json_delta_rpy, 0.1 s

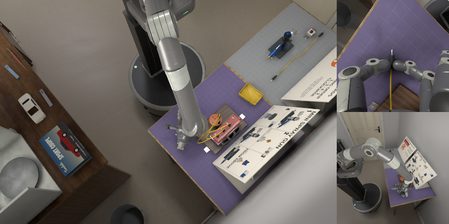R 595 -245 13, -21 -14 -97, -69 72 4, 4, tips 0 -17 158, 30 114 166, 0 10 160, -30 119 162. Base. Camera 903 -377 1388, -30 10 -95, 56 82 -9

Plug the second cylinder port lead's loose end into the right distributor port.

{"arm": {"position": {"x": 0.0, "y": 0.0, "z": 2.0}, "grip": 0.00, "index": {"index_x": 0.0, "index_y": -1.5, "index_z": 0.8}, "ring": {"ring_x": 0.0, "ring_y": -1.9, "ring_z": 1.7}}}
